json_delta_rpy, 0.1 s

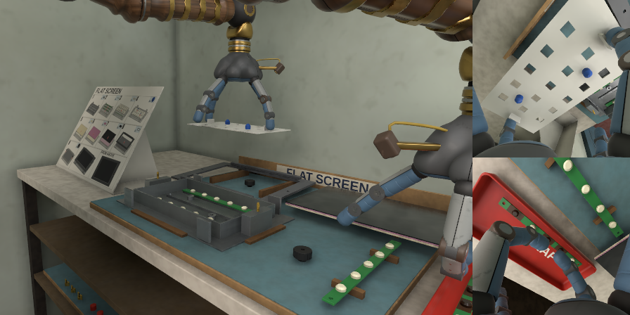R 587 -408 832, 0 4 -100, 100 8 1, 18, tips 0 -18 163, 144 0 158, 0 19 163, -145 0 158. L 756 176 958, 0 0 -100, 8 -100 0, 195, tips 0 112 177, 140 0 161, 0 -117 174, -139 0 161. Camera 145 -500 1026, 66 73 -18, 75 -67 2

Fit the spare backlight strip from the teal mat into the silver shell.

{"right": {"position": {"x": -4.7, "y": 13.9, "z": 2.8}, "rotation": {"roll": -0.4, "pitch": -0.4, "yaw": -0.1}}}
